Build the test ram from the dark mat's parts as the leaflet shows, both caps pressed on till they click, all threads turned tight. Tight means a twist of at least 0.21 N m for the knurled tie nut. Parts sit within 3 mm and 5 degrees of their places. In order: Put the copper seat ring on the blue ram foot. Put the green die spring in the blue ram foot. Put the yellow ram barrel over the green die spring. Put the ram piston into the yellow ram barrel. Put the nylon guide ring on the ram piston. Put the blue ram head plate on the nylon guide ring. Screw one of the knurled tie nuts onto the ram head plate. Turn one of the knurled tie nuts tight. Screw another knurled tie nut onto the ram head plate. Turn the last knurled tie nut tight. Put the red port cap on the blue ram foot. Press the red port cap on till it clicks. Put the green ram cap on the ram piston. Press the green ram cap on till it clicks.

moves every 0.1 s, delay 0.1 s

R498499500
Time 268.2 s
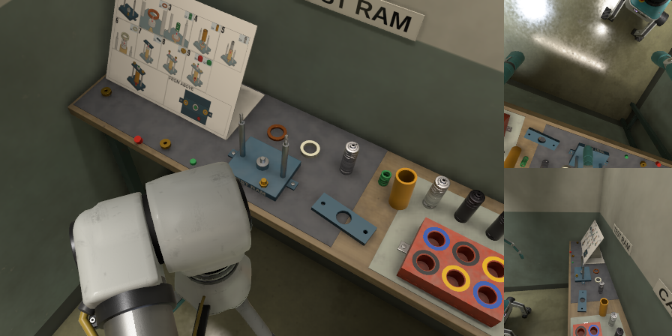C556 R493657296499600500422500562175t500404700i583548700m417548700e497600206

B503501502
B511503508
B523506516
B535510525
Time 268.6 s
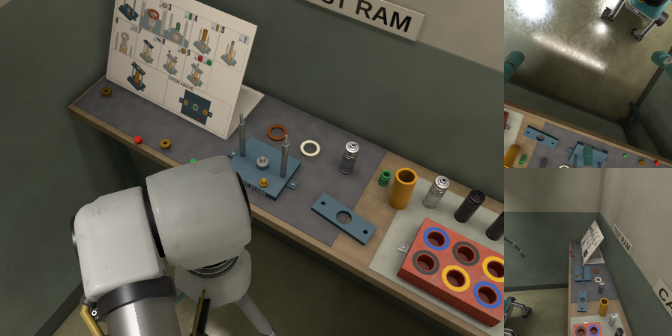C556 R493657299499600501421499561175t500404700i583548700m417548700e498600208

B545514532
B553516538
B559518543
B564520547
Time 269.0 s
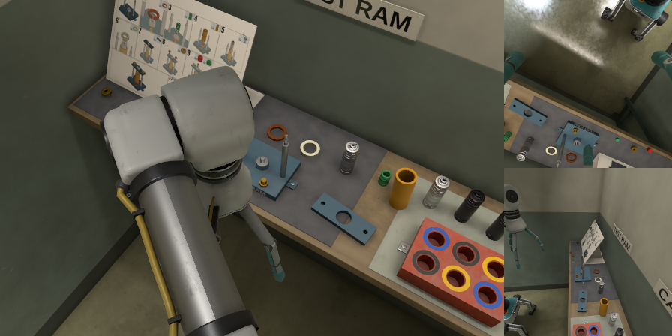C556 R492657329499600500415499553175t500404700i583548700m417548700e505600236

B567521549
B567521549
B565520548
B561518545
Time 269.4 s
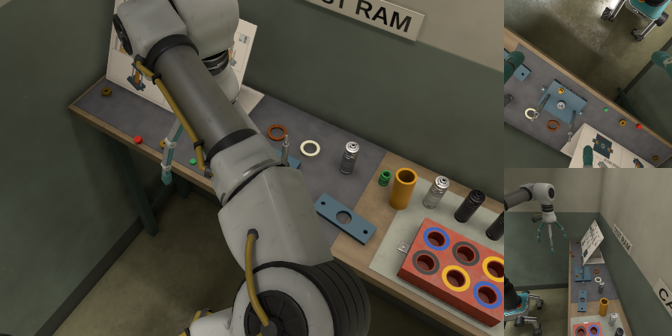C556 R486657371499600500409500541175t500404700i583548700m417548700e512600280

B554516540
B546514534
B537511527
B526507519
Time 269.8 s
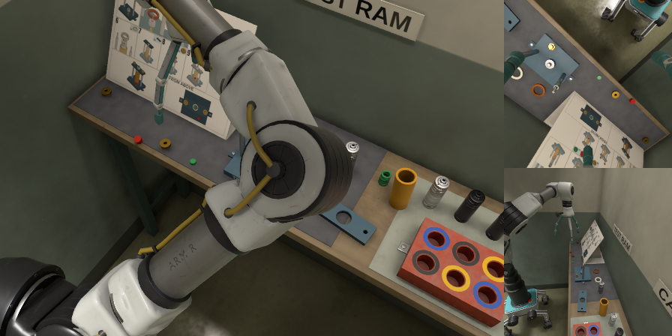C556 R477657404499600500405500531175t500404700i583548700m417548700e513600317

B514504510
hold
hold
hold
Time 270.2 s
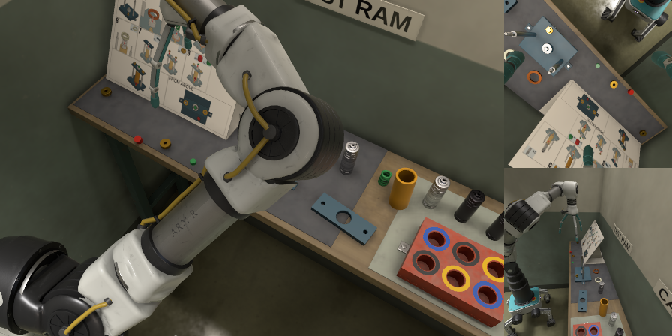C556 R475657411499600500404500528175t500404700i583548700m417548700e513600329

hold
hold
hold
hold
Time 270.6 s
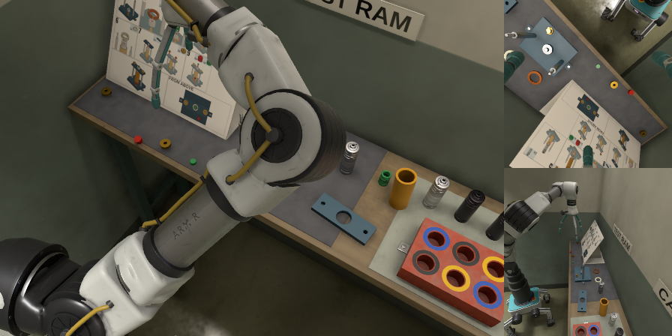C556 R475657411499600500404499528175t500404700i583548700m417548700e513600329

hold
hold
R498497499e505505502
R498492498e511512507
R498484498e515515511
